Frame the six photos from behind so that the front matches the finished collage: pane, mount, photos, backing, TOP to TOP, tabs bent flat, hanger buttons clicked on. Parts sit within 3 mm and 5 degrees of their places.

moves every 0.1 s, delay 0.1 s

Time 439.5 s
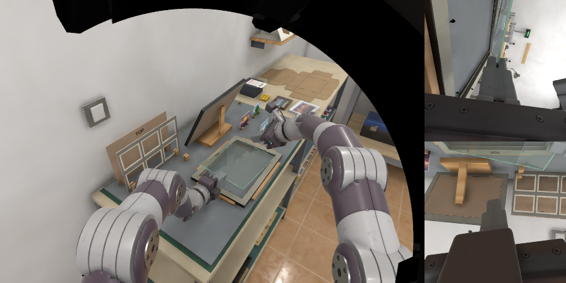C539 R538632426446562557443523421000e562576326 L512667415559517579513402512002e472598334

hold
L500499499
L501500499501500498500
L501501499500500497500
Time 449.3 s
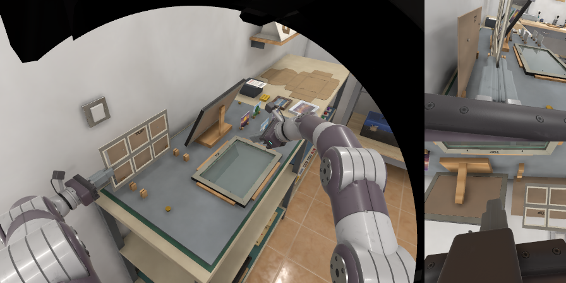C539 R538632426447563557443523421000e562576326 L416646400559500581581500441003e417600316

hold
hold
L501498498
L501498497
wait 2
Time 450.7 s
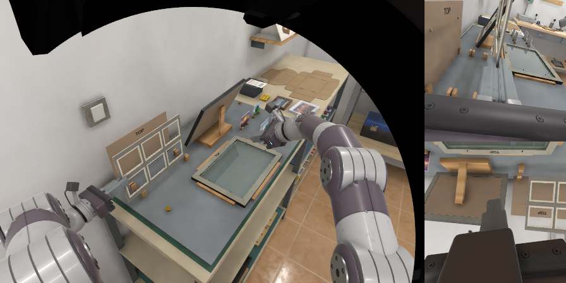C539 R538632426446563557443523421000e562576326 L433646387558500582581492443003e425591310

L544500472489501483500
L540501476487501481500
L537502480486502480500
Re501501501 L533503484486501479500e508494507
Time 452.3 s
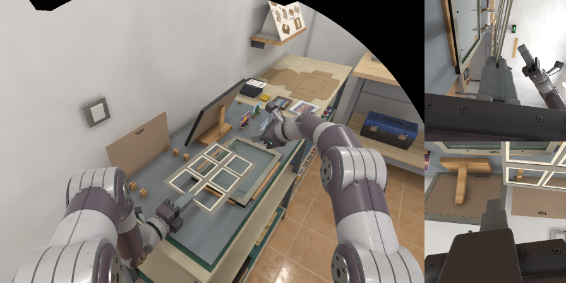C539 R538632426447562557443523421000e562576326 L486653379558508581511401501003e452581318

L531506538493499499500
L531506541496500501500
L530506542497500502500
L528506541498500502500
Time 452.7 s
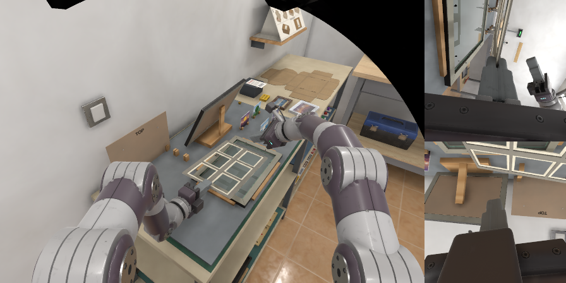C539 R538632426447562557443523421000e562576326 L500656396558514580508401512003e463583324

L525506538499500502500
L519505529
L512502518
L505500508
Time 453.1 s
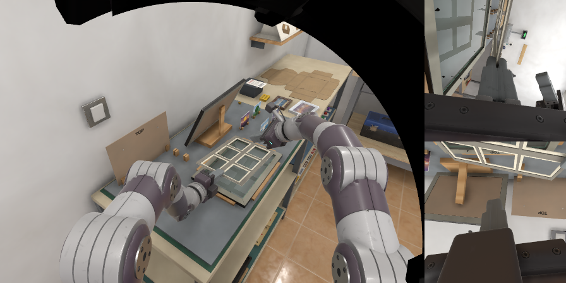C539 R538632426447562557443523421000e562576326 L511659412558517580510402514003e471590331

hold
hold
hold
hold
hold
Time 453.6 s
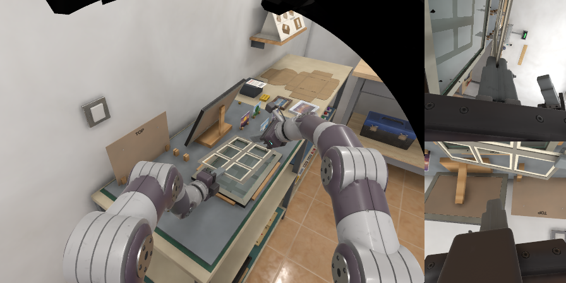C539 R538632426447562557443523421000e562576326 L511659413558517580510402514003e471590331

L499499500
hold
hold
hold
L501503500
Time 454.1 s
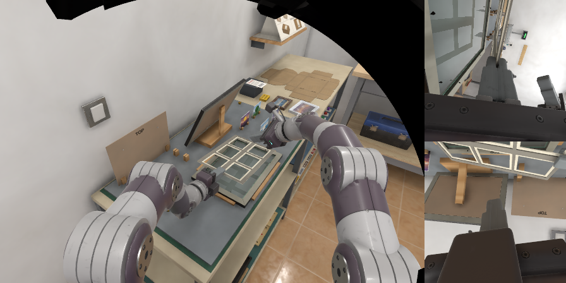C539 R538632426447562557443523421000e562576326 L511660413558517580510401514003e471590331

L502507501501500501500
L503510503501499502500
L503511503501499502500
L502511502501500501500
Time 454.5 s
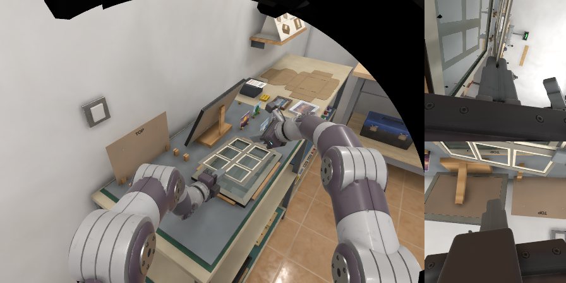C539 R538632426447562557443523421000e562576326 L512663414557518580512402513003e472593332

L501508501
L500506500
L500504499
L500501499
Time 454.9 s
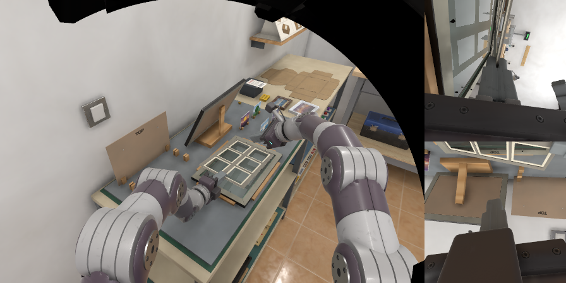C539 R538632426447562557443523421000e562576326 L512667415557518580513402513003e473597334

hold
L500499499500501500500
hold
L500499499501501500500
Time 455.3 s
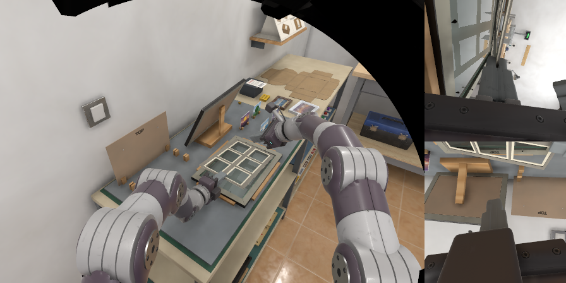C539 R538632426446562557443523421000e562576326 L512668415557518580513402513003e472598334

hold
L500498499500501500500
L501498499500501500500
hold
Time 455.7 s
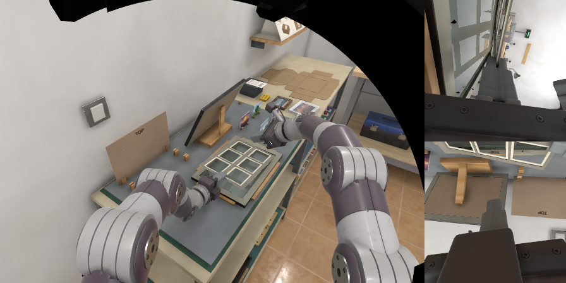C539 R538632426447562557443523421000e562576326 L512667415558518579513402512003e472598334

hold
L500500500500501499500
L500501500
L501502499499500499500
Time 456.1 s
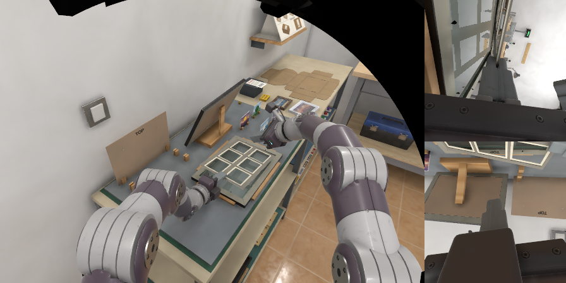C539 R538632426447562557443523421000e562576326 L512668416559517579513402512003e472598334

L501502499498500498500
hold
L500501499499501499500
L501500499500500499500
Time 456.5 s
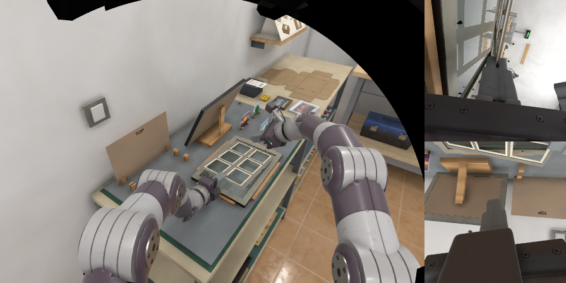C539 R538632426447562557443523421000e562576326 L512669416559518579510402514003e472599335

L501500499
L501499500499500500500
L501499500499499500500
L500499500
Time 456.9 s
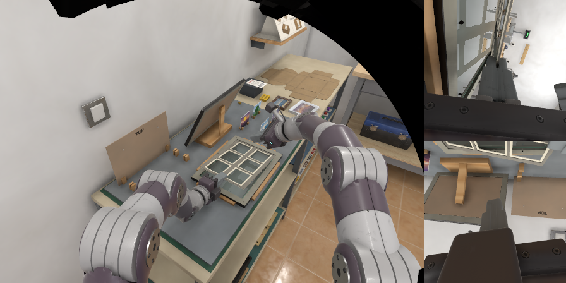C539 R538632426447562557443523421000e562576326 L513669416559518579510402515003e472600335

hold
hold
hold
L501501500498499502537
L501502500496499504500
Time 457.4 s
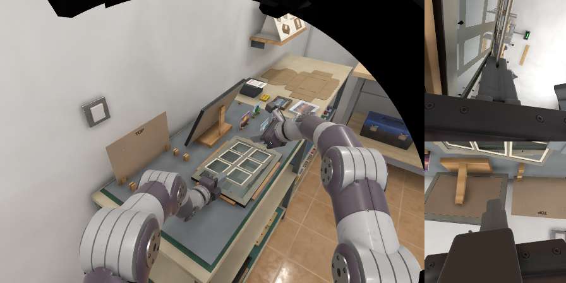C539 R538632426447562557443523421000e562576326 L513669416558518579510402515003e472600335

L502503501492499507500
L502503501488500509500
L501503500486500510500
L501503499485500510500
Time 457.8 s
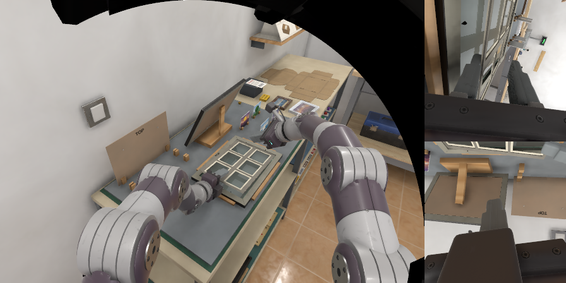C539 R538632426446562557443523421000e562576326 L513671417555535576520406528040e474595335

L501503499485500510500
L500503499485500510500
L500503498486500510500
L500503497486501510500
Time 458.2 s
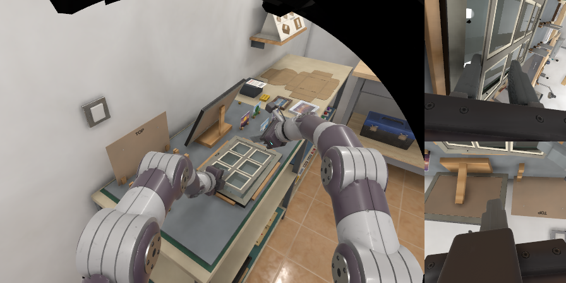C539 R538632426447562557443523421000e562576326 L514674417546561564535421550040e476586335

L499502498486501510500
L499502498486500510500
L499502498489500508500
L499501497493500506500
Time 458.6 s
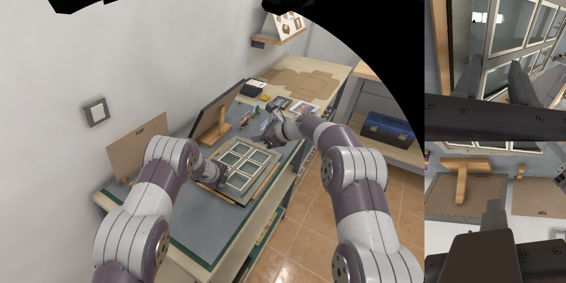C539 R538632426447562557443523421000e562576326 L513675417537577552545436563040e479581339

L497500495
L496499493499500501500
L495499492
L495499492
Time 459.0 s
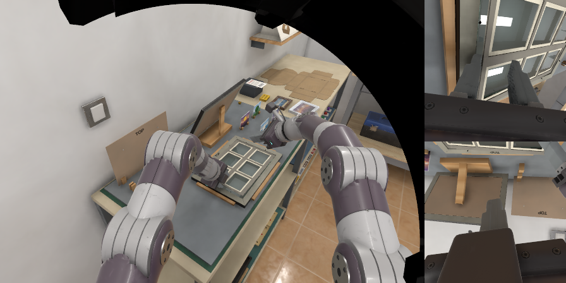C539 R538632426446562557443523421000e562576326 L512675415534581548548441565040e480578340

L495500492
L495499491
L493493487
L491486482
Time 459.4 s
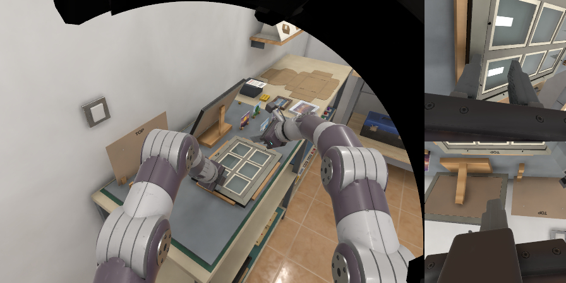C539 R538632426446562557443523421000e562576326 L509674411534581548548441565040e478575338

L492478477
L497473470
L508470462
L518469456
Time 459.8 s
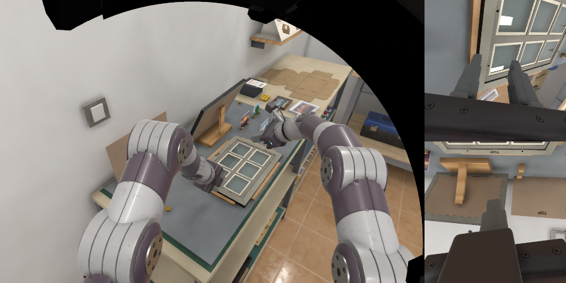C539 R538632426446563557443523421000e562576326 L508665402534581548547441565040e476566332

L522470454499500500500
L521473458
L516481468
L510488480
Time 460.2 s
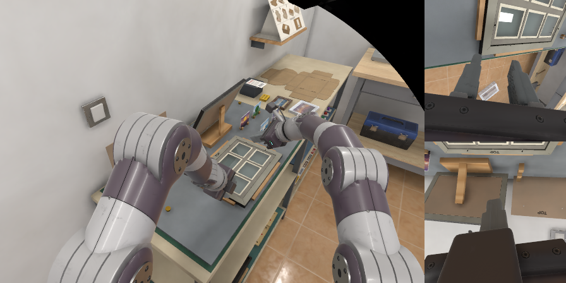C539 R538632425446562557443523421000e562576326 L516652384534581548547441566040e479553316

L505495490
hold
hold
hold
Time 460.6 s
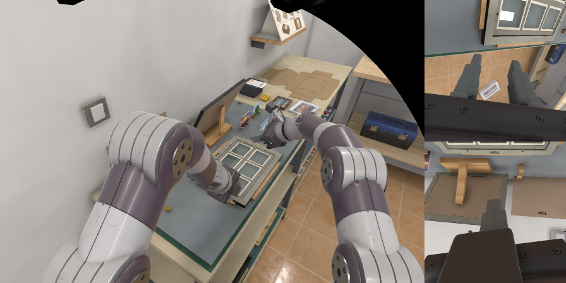C539 R538632426446562557443523421000e562576326 L518650381534581548547441566040e480551312

hold
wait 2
L500500498
hold
hold
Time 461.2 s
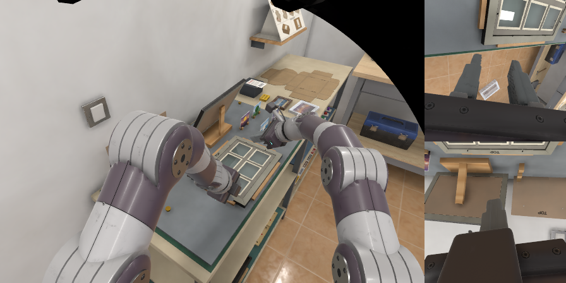C539 R538632426446562557443523421000e562576326 L518650380534581548547441566040e480551312

hold
hold
R500496499e500499501 L499496499e501496503
R500490499e500493501 L499490499e501490503
R499483499e500486501 L500484499e501485502
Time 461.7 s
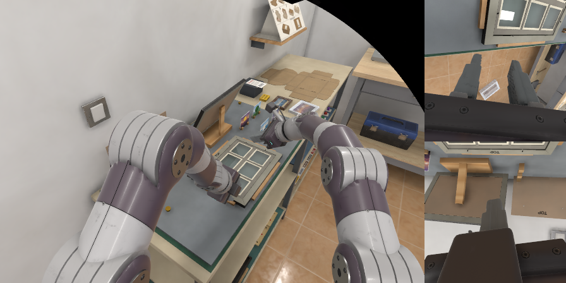C539 R538631426446562557443523421000e562576326 L518650380534581548547441566040e480550312

R499478498e500481501 L500479498e501480501
R500473498e500478501 L499474498e500476501
R500471499e501477501 L499472499e500474501
R500473499e500478501 L500473499e500475501
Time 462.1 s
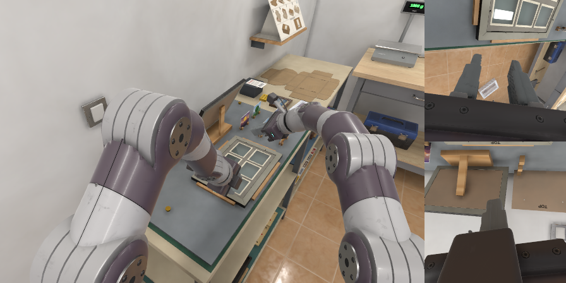C539 R538622426446562557443523421000e562567326 L518641380534581548547441566040e480541312

R499476498e500480501 L500475499e501477501
R499478498e500481501 L500479499e501480502
R499479498e500482502 L500481498e501481502
R500479499e501482502 L500480499e501481502
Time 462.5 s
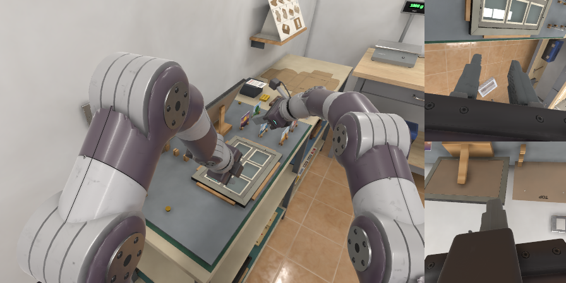C539 R538612426446562557443523421000e562557326 L518630380534581548547441566040e480530311

R500478499e501481502 L499478499e500479501
R500478498e501480501 L499477499e500479501
R500478498e500481501 L500478498e501480501
R500479498e500482501 L500479498e501481502
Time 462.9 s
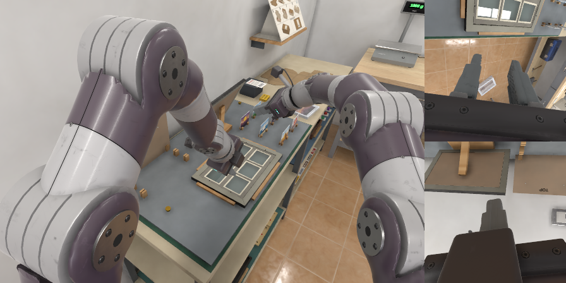C539 R538602426446562557443523421000e562548326 L518621380534581548547441566040e480521311

R499479499e500482502 L500480499e501481502
R499481499e500482502 L500482499e501483503
R500487498e501486502 L499487499e501487503
R500494498e501494502 Le501493503
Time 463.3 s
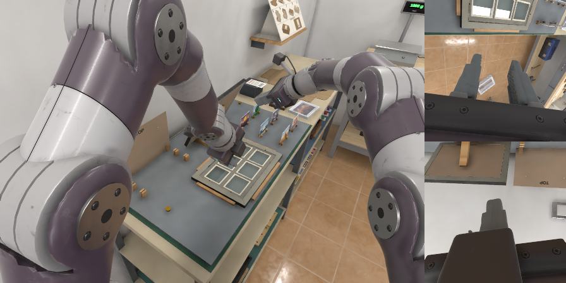C539 R538594426446562557443523421000e562539326 L518612380534581548547441566040e480513312

hold
L500499498
hold
hold
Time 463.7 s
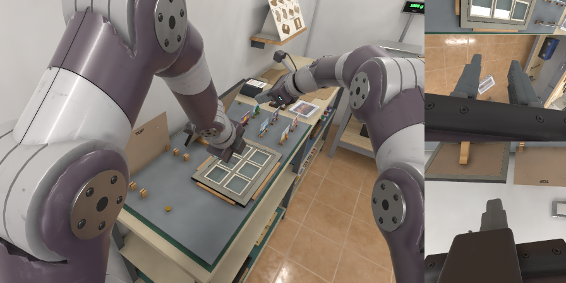C539 R538593426446562557443523421000e562537326 L518611380534581548547441566040e480511312

hold
B501495503
B502484509
B504470516
B506458523
